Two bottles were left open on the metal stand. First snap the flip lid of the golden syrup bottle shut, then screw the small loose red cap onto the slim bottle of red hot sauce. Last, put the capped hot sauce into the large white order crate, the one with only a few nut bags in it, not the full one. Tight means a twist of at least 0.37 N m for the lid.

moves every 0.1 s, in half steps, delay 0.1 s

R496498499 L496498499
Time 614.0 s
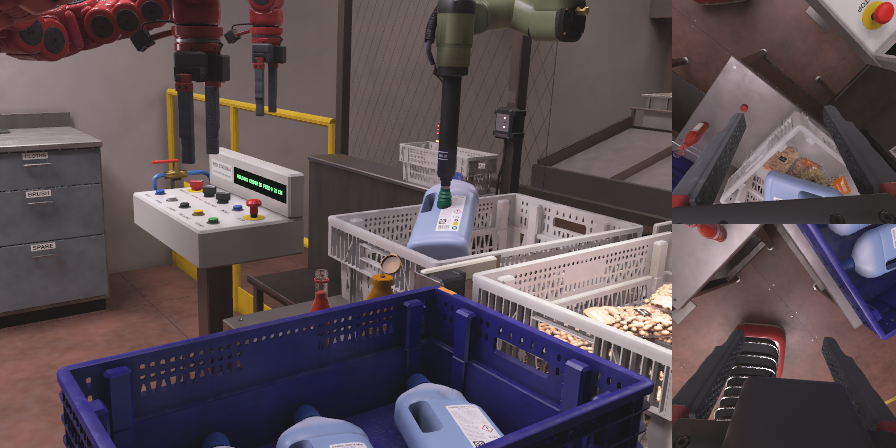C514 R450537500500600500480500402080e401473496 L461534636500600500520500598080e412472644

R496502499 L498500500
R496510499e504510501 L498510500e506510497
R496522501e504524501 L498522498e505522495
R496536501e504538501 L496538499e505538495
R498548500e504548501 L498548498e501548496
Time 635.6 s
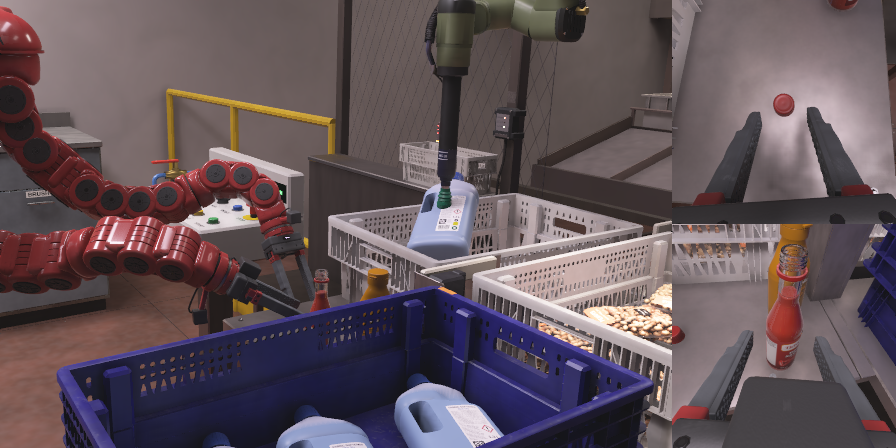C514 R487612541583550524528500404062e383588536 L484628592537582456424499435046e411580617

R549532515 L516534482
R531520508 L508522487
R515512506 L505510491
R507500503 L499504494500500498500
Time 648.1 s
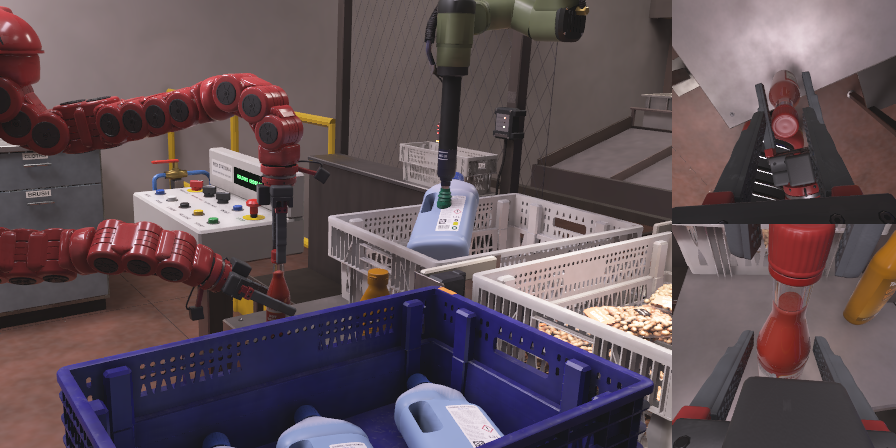C514 R477620571580550533538499408062e373591554 L473596570500600499523499403044e428526592

hold
hold
R487496496e496512499 L496498501501496496500
R468492486e480518505 L498498500505488489500
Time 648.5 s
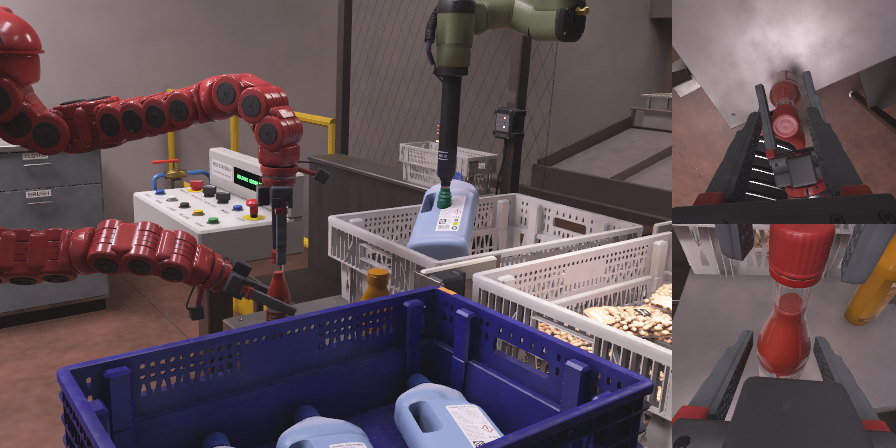C514 R477620571580550534539500408062e373591554 L473596570500600500522500403046e428526591

R443486470e463522507 L498500502509480479500
R422480448500502500500e449516507 L498500502514474468500
R430480437500504500500e456508500 L498502500513476466500e451526495
R458488445500504500500e477502493 L500502500510482472500
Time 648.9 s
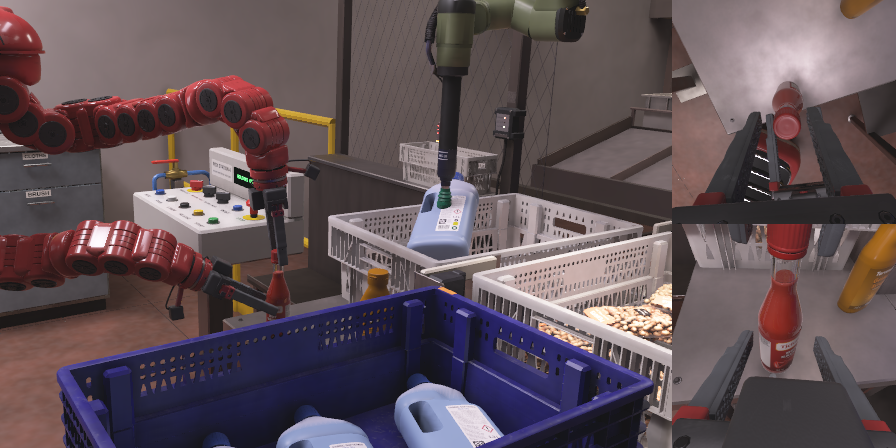C514 R467618565580550534539500408062e367594555 L473596570514599507535502406046e423528592

R488496457500504500500e499498490 L502500500505490481500e477524491
R503498461500506500500e508502485 L502502502504492487500e484524490
R504498461500506500500 L500502502505494489500
R503494463500506500500e506504483 L503494492504496487500e483534478
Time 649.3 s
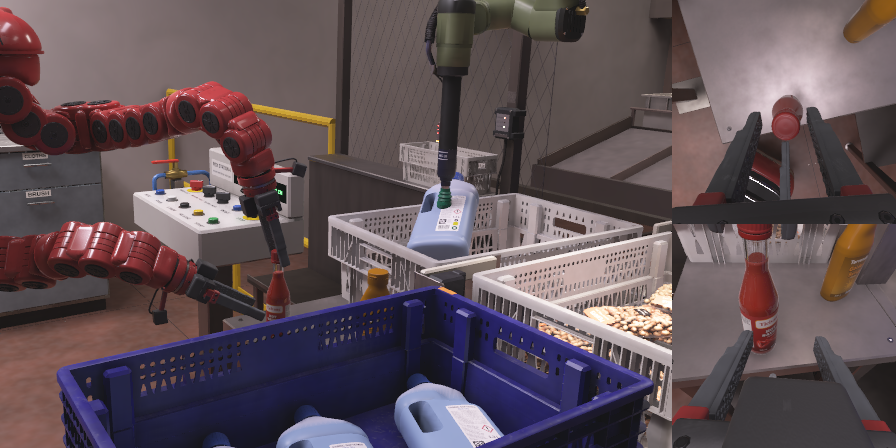C514 R464617557581550531536500407062e364594554 L474597570525596513542501409046e417532591

R501494464500504500500e510500482 L512482482504500483500e480556456
R501494465500504500500e512500482 L507490489504498485500e470584432
R510494444500508500500 L497506507510492482500e449598412
R521494408500514500500 L496516517516488471500
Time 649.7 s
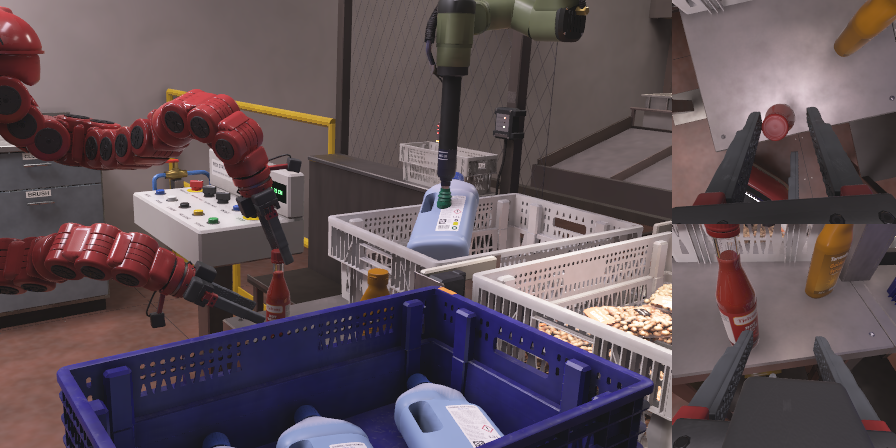C514 R465616550582550529533500406062e365595551 L476595568534593515543499410046e413541585

R528492385500516500500 L496514515523490460500
R525490395500514500500 L502506512528494454500e403598389
R516492427500510500500 L503502510528496454500e411594404
R507496465 L503500510527498460500e431584429
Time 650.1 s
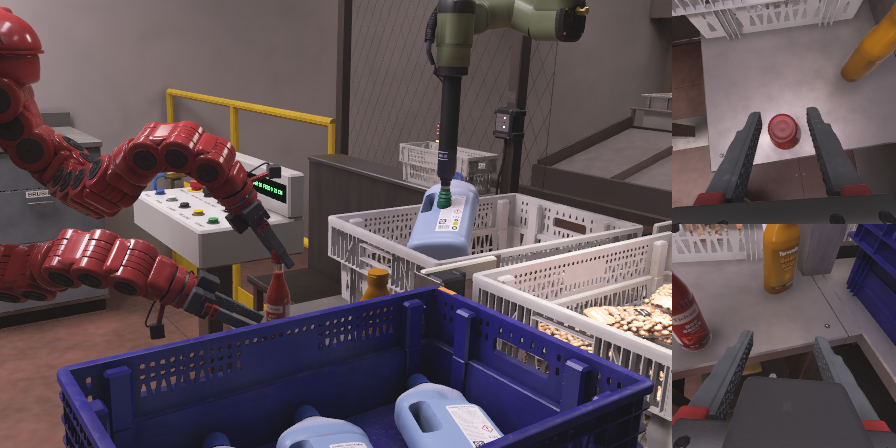C514 R470615531584550522525500403062e370595542 L476598571553580528548499412046e397558566

L503498508520498469500e453564456
L503496504514500482500e477538479
R499498504 L500496502507500491460
L498498500502500498460
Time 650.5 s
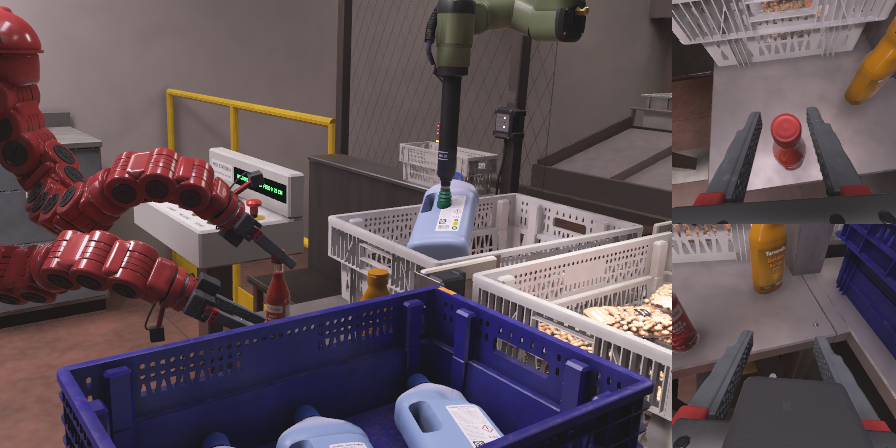C514 R471615529584550520523500403062e371595539 L477598572565567536549500413046e387570557

L498498498500500500460
L498498500500500500471
hold
hold
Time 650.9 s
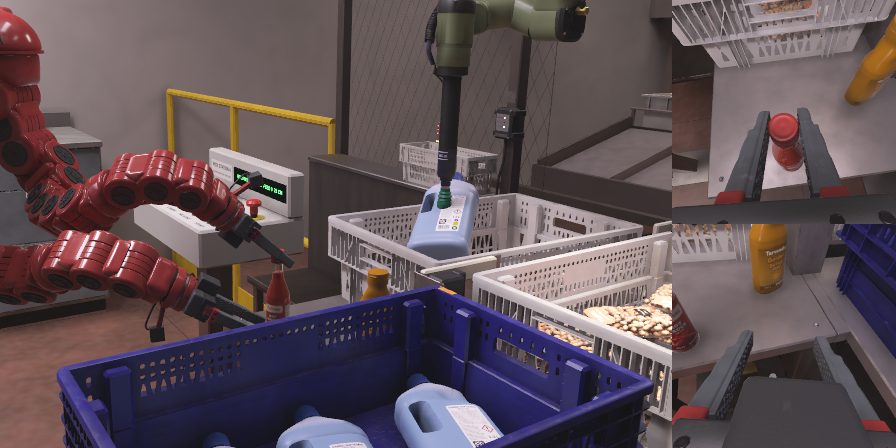C514 R471615529584550520523500403062e371595539 L477598572565567536549500413027e387571556

R498498500 L498492500
L498482500
L504462501
L515436504
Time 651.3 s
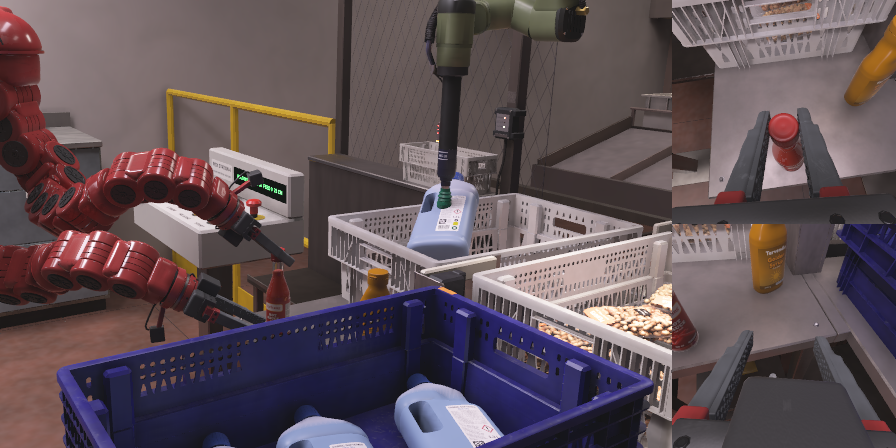C514 R471615529584550520523500403062e371595539 L477596572565567536549500413027e387570556

L532414510
L551396519
L565392529500502500500
L570384538500504498500e593414555
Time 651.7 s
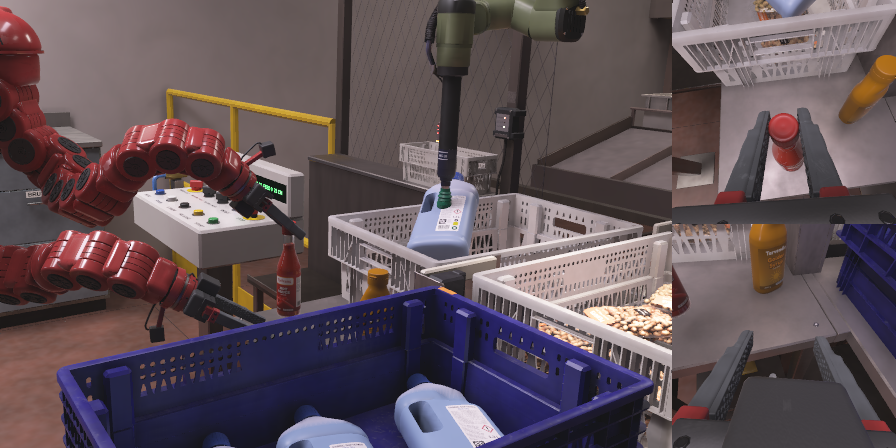C514 R471615529584550520523500403062e371595539 L484582574565567537549501413027e395561559

L567380547500506498500e584410563
L560380554498506498500e578408566
L557380559500508498500
L558382565500510498500
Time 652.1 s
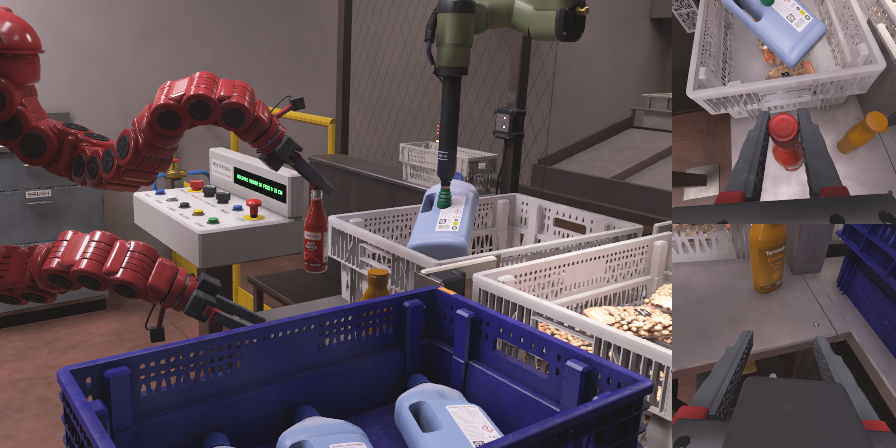C514 R471615529584550520523500403062e371595539 L496561582565567535547501412027e410544570

L561394570500514498500
L569408575500518498500
L577432574498524498500
L584464567500528498500
